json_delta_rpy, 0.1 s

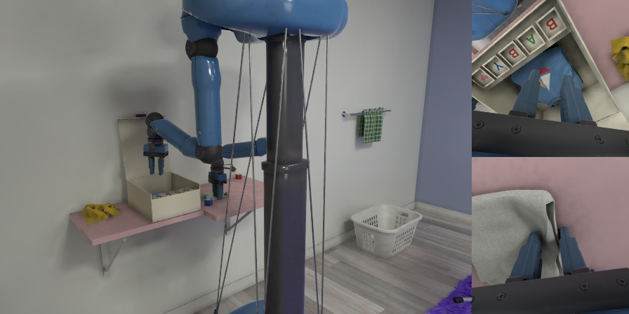R 389 -31 14, 0 0 -100, -100 0 0, 27. L 388 287 196, 8 0 -100, 71 70 6, 30. Base. Camera -953 864 556, 78 -59 -21, -60 -80 -1

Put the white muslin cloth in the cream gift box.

{"right": {"grip": 0.25}}
